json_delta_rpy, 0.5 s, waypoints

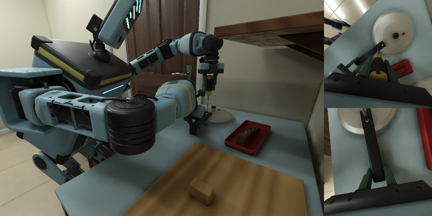R 538 63 41, 20 42 -88, 90 -44 0, 32. L 599 186 193, 0 0 -100, 97 25 0, 33. Base. Camera 529 -571 349, -22 92 -33, 98 22 -3

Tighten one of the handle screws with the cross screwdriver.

{"right": {"position": {"x": 0.0, "y": 0.1, "z": 0.0}, "grip": 0.00}, "left": {"position": {"x": -0.1, "y": -0.3, "z": -3.0}, "rotation": {"roll": 0.1, "pitch": 0.0, "yaw": -12.3}, "grip": 0.00}, "base": {"forward": 0.1, "left": 0.2, "turn_left": 0.0}}
